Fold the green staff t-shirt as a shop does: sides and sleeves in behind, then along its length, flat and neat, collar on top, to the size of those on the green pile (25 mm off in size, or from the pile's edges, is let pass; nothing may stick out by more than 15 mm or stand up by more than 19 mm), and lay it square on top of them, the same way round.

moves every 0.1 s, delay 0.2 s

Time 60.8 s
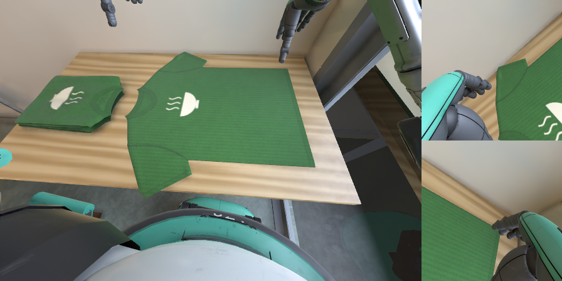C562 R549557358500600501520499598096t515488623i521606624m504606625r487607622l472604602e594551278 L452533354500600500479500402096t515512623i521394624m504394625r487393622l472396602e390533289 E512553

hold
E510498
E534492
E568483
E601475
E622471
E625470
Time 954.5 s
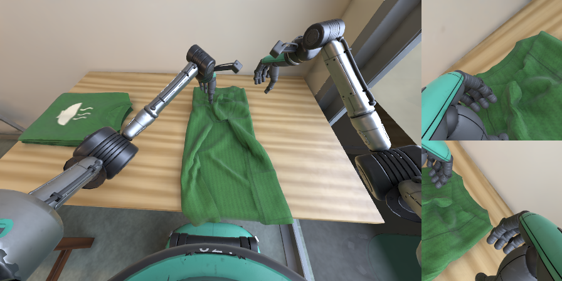C555 R548579370495600502461497592044t515517624i521576625m504576625r487576621l472579609e591568278 L502598377503600500494500400046t515484625i521422626m504422626r488421622l472420609e441571292 E503546

L503510501
L501509500
L500507500500499500500
L500507500
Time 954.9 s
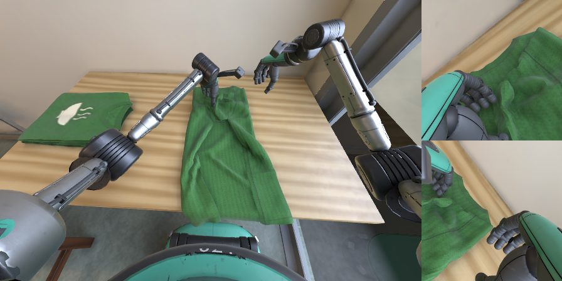C555 R548579370495600502461497592044t515517624i521576625m504576625r487576621l472579609e591568278 L504602377503600500495500400046t515484625i521422626m504422626r488421622l472420609e443572291 E503546

L500505500
L500505499
L500504499
L500503500
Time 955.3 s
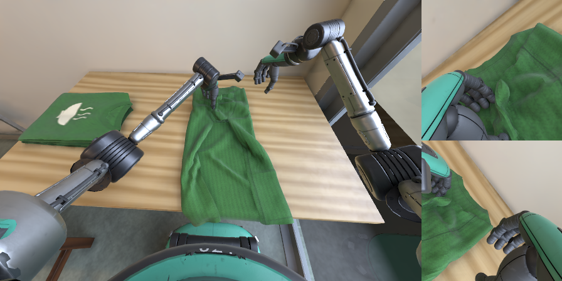C555 R548579370495600502461497592044t515517624i521576625m504576625r487576621l472579609e591568278 L504605377503600500496500400046t515484625i521422626m504422626r488421622l472420609e443573291 E503546

hold
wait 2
L499500499500499500500
L498500499500498500500
L497500498500496500500
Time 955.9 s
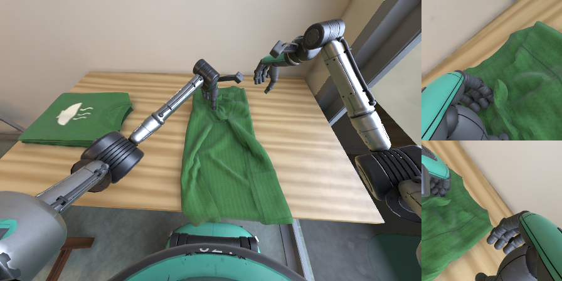C555 R548579370495600502461497592044t515517624i521576625m504576625r487576621l472579609e592568278 L504606377503600500496500400046t515484625i521422626m504422626r488421622l472420609e444573291 E503546

L496500498500495500500
L496500498500495500500e497499500
L496500498500494500500
L495500498500494500500
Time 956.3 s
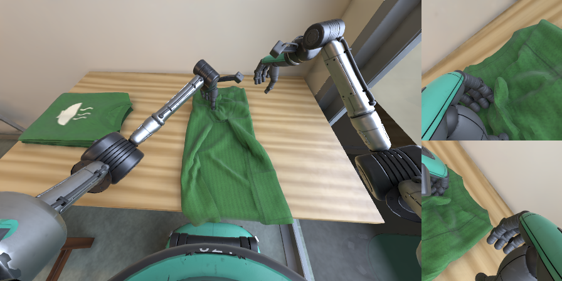C555 R548579370495600502461497592044t515517624i521576625m504576625r487576621l472579609e591568278 L502606376504600500502500400046t515484625i521422626m504422626r488421622l472420609e443574290 E503546

L495501498500494500500
L495500498500493500500
L496499498500493500500
L496499498500494500500
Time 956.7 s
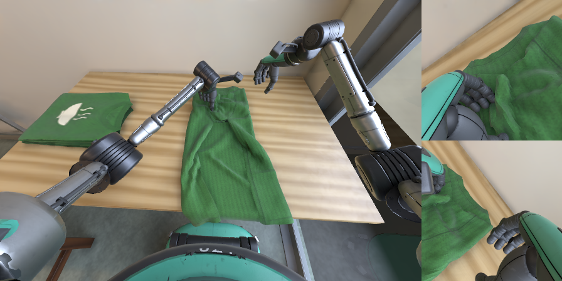C555 R548579370495600502461497592044t515517624i521576625m504576625r487576621l472579609e591568278 L501606376504600500510500401046t515484625i521422626m504422626r488421622l472420609e443574290 E503546

L496499498500494501500
L496500498500494501500
L497500498500495500500
L497500498500496500500
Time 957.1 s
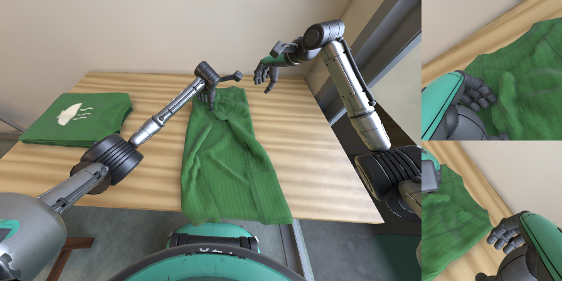C555 R548579370495600502461497592044t515517624i521576625m504576625r487576621l472579609e592568278 L499606375503600501520500402046t515484625i521422626m504422626r488421622l472420609e443575290 E503546

L498500499500497500500
L499500499500498500500
hold
hold
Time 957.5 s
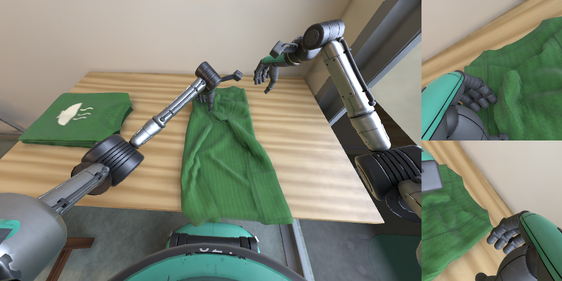C555 R548579370495600502461497592044t515517624i521576625m504576625r487576621l472579609e591568278 L498606375503600501525500403046t515484625i521422626m504422626r488421622l472420609e443575289 E503546

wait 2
L500497500
L500495500499501500500
L500493501499502500500
L500492501499502500500
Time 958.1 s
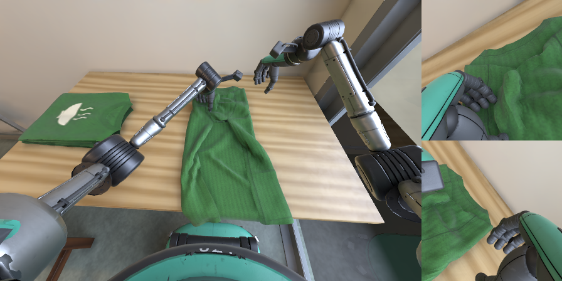C555 R548579370495600502461497592044t515517624i521576625m504576625r487576621l472579609e591568278 L498606375503600501525500403046t515484625i521422626m504422626r488421622l472420609e443575290 E503546

L500491501498502499500
L501491500
L501492501498501500500
L501493501498502500500
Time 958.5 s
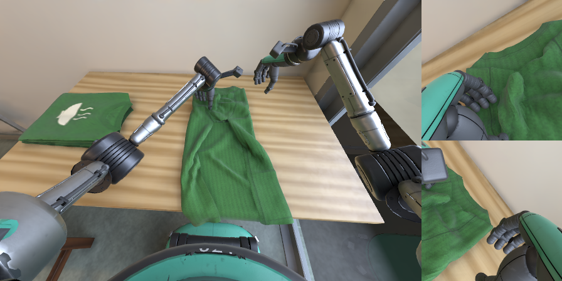C555 R548579370495600502461497592044t515517624i521576625m504576625r487576621l472579609e591568278 L498603375504600498522497403046t515484625i521422626m504422626r488421622l472420609e444573291 E503546

L501494501
L502495501499501499500
L503496501499501499500
L505496502498501500500
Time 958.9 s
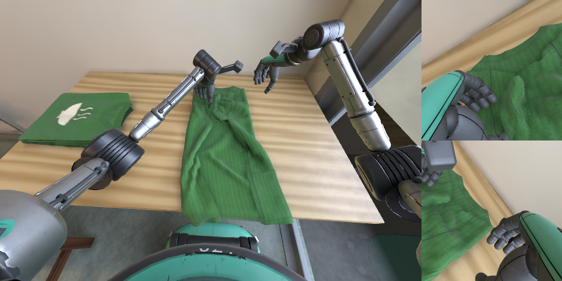C555 R548579370495600502461497592044t515517624i521576625m504576625r487576621l472579609e591568278 L498600375504600496521495402046t515484625i521422626m504422626r488421622l472420609e445572292 E503546

L507497502498501500500
L510497502499502500500
L512498502
L513497503499501500500
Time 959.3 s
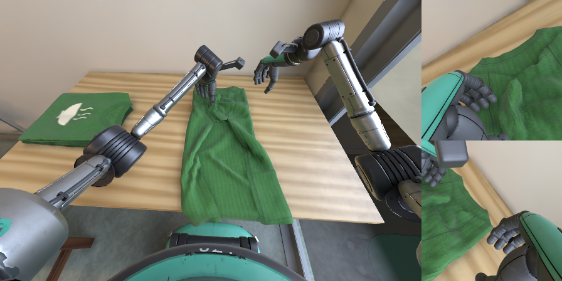C555 R548579370495600502461497592044t515517624i521576625m504576625r487576621l472579609e591568278 L501599376505600493519493402046t515484625i521422626m504422626r488421622l472420609e447570293 E503546

L514498503
L514498503499501499500
L514499502499501499500
L512498502
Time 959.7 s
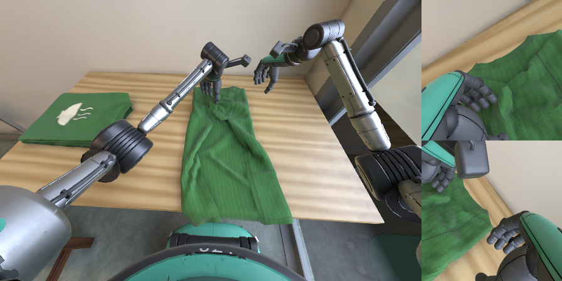C555 R548579370495600502461497592044t515517624i521576625m504576625r487576621l472579609e591568278 L506598377504600492517491402046t515484625i521422626m504422626r488421622l472420609e452567294 E503546

L511499501499500500500e508491504
L508502501e504491504
L507504501499500500500e503492504
L506508501499500499500e503495502
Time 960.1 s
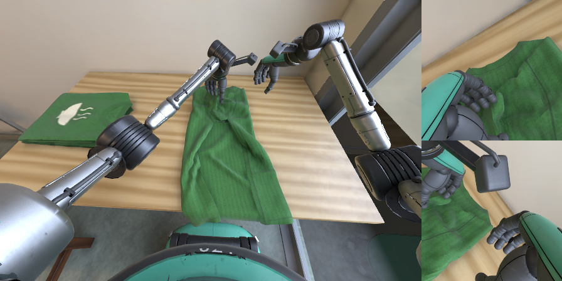C555 R548579370495600502461497592044t515517624i521576625m504576625r487576621l472579609e591568278 L511598378505599490517490402046t515484625i521422626m504422626r488421622l472420609e456563296 E503546

L505510501499500499500e503497501
L503510501e501498501
L501509500e499499501
L498507500e497499501
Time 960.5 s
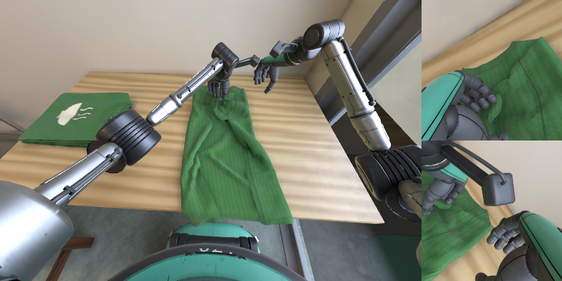C555 R548579370495600502461497592044t515517624i521576625m504576625r487576621l472579609e591568278 L514601378506599489517488402046t515484625i521422626m504422626r488421622l472420609e457562296 E503546

L497505499e496500501
L497504499e496502500
L496502499
L495501499
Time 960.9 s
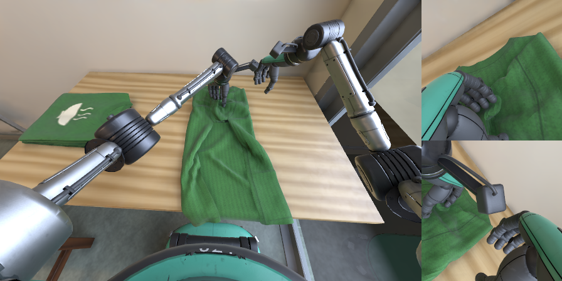C555 R548579370495600502461497592044t515517624i521576625m504576625r487576621l472579609e592568278 L513604378505599489517488402046t515484625i521422626m504423625r488421622l472420609e455562297 E503546

L493500498
L492500498
L491500498
L491500499
